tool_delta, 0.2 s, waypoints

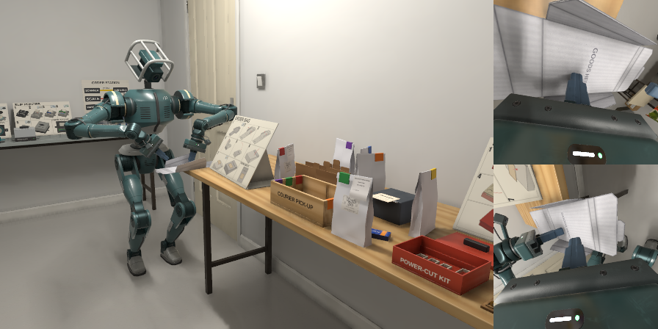R -402 369 1759, 59 69 41, -57 72 -39, 0. L -297 420 1852, -27 94 -20, -76 -34 -55, 0. Base. Camera 435, 0 22 97, 100 0 0

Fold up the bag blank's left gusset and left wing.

R501500501500500500500 L500499507500500500500 B500500500
